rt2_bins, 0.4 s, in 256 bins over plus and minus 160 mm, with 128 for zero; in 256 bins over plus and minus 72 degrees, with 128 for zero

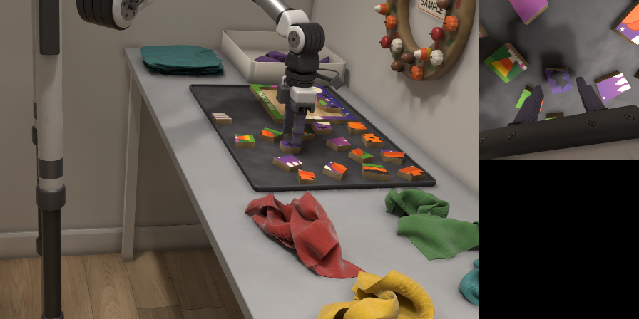R 655 -77 46, 0 0 -100, -3 -100 0, 56. Base. Camera 53 -1532 663, 29 87 -41, 96 -27 11

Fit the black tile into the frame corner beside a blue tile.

0 129 128 116 128 128 128 124 128 128 128
